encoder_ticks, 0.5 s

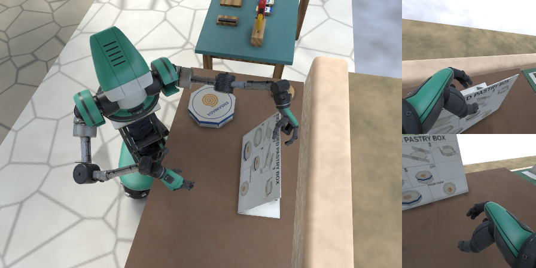R joints 76 29 -53 103 60 -69 61, 571 51 108, -17 55 -82, 98 21 -6, 64, tips 15 7 124, 24 87 126, 6 86 125, -10 40 66, -21 39 60. L joints 100 50 -30 51 66 -86 58, 701 458 285, 34 -70 -62, -68 -64 35, 46, tips 15 -16 124, 24 -77 125, 6 -78 125, -10 -40 66, -22 -39 60. Torso joints 132. Base. Camera 1130 -115 1405, -48 22 -85, 49 87 -5
2918,2377,1444,3221,2733,1268,2745,64,15,7,124,24,87,126,6,86,125,-10,40,66,-21,39,60,3181,2612,1708,2627,2801,1074,2704,46,15,-16,124,24,-77,125,6,-78,125,-10,-40,66,-22,-39,60,132,0,0,2048

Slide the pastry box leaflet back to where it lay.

2921,2372,1442,3213,2728,1267,2747,64,15,7,124,24,86,125,6,86,125,-10,40,67,-21,39,60,3183,2603,1706,2613,2794,1085,2707,46,15,-16,124,24,-78,125,7,-78,125,-10,-40,66,-21,-39,60,132,0,0,2048
